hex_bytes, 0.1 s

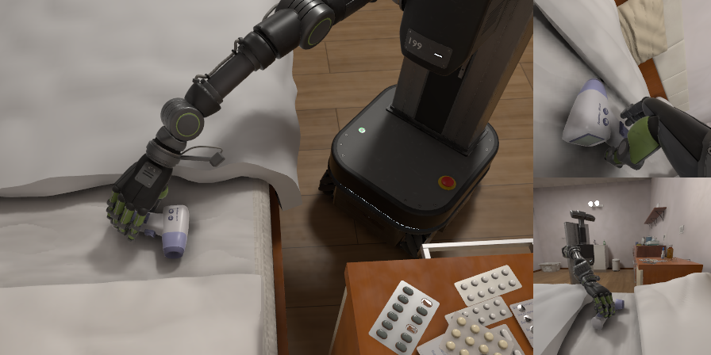R -270 811 469, -35 93 -11, -40 -26 -88, 57, tips 16 15 113, 25 90 112, 6 86 115, -11 84 111, -28 85 96. Camera 1377, -3 82 57, 100 3 0

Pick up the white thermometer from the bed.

80080080080080080068880080F8008007E58078007EA8008007E9800800800800
